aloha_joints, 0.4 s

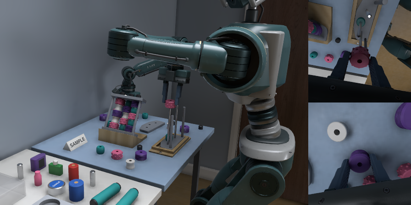R joints 80 28 -104 61 -89 69 -51, 569 -211 26, 0 1 -100, 100 -7 -1, 41. L joints 95 12 -93 122 -85 95 15, 281 17 197, 3 15 -99, -100 8 -2, 40. Torso joints 380. Base. Camera -58 1092 510, 34 -90 -28, -93 -36 4
[1.657, 0.215, -1.615, 2.127, -1.491, 1.653, 0.255, 0.36, 1.390, 0.482, -1.813, 1.069, -1.549, 1.209, -0.895, 0.37, 0.380, 0.000, 0.000, 0.000]

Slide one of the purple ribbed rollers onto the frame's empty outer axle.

[1.594, 0.210, -1.694, 2.124, -1.592, 1.605, 0.260, 0.25, 1.389, 0.483, -1.813, 1.070, -1.549, 1.208, -0.894, 0.25, 0.380, 0.000, 0.000, 0.000]
